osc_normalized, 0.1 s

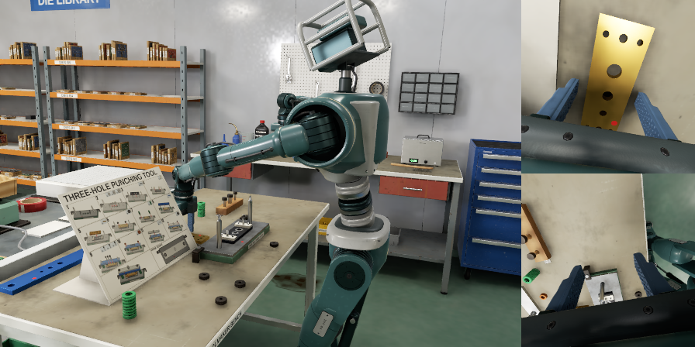R 309 -330 267, 0 0 -100, -100 -1 0, 68. L 561 23 22, 0 0 -100, -3 -100 0, 78. Base. Camera -210 1334 561, 34 -92 -21, -94 -35 2

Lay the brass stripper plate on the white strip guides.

[0.000, 0.000, 0.000, 0.000, 0.000, 0.000, -0.23, 0.001, -0.002, -0.009, 0.000, 0.000, 0.000, -0.41, 0.000, 0.000, 0.000]
